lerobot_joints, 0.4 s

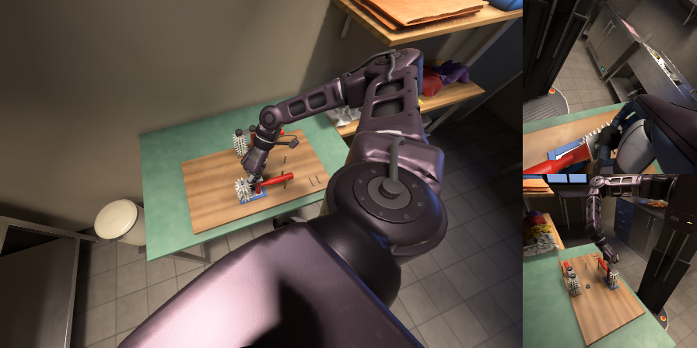R joints 79 70 -114 111 116 -47 -86, 331 -215 164, 0 0 -100, -25 97 0, 13, tips 14 21 91, 14 56 92, 5 38 53, -8 36 47, -18 35 42. Torso joints 808. Base. Head -39 62. Camera 100 -45 710, 37 -30 -88, -64 -77 0
{"j1.pos": 78.6, "j2.pos": 70.3, "j3.pos": -113.8, "j4.pos": 110.8, "j5.pos": 116.3, "j6.pos": -47.2, "j7.pos": -85.6, "grip.pos": 16, "thumb_x.pos": 14.0, "thumb_y.pos": 21.0, "thumb_z.pos": 90.9, "index_x.pos": 14.3, "index_y.pos": 55.7, "index_z.pos": 91.9, "middle_x.pos": 5.4, "middle_y.pos": 38.0, "middle_z.pos": 52.8, "ring_x.pos": -8.2, "ring_y.pos": 35.6, "ring_z.pos": 47.1, "little_x.pos": -18.4, "little_y.pos": 35.2, "little_z.pos": 42.4, "t1.pos": 807.9, "forward.pos": 0.0, "left.pos": 0.0, "turn_left.pos": 0.0, "pan.pos": -39.4, "tilt.pos": 61.6}

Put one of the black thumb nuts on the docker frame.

{"j1.pos": 78.2, "j2.pos": 70.1, "j3.pos": -113.8, "j4.pos": 109.8, "j5.pos": 116.7, "j6.pos": -47.4, "j7.pos": -86.5, "grip.pos": 0, "thumb_x.pos": 13.9, "thumb_y.pos": 24.7, "thumb_z.pos": 89.4, "index_x.pos": 14.7, "index_y.pos": 50.2, "index_z.pos": 90.0, "middle_x.pos": 5.4, "middle_y.pos": 38.0, "middle_z.pos": 52.7, "ring_x.pos": -8.3, "ring_y.pos": 34.9, "ring_z.pos": 47.9, "little_x.pos": -18.1, "little_y.pos": 35.3, "little_z.pos": 42.2, "t1.pos": 807.9, "forward.pos": 0.0, "left.pos": 0.1, "turn_left.pos": 0.0, "pan.pos": -39.4, "tilt.pos": 61.6}
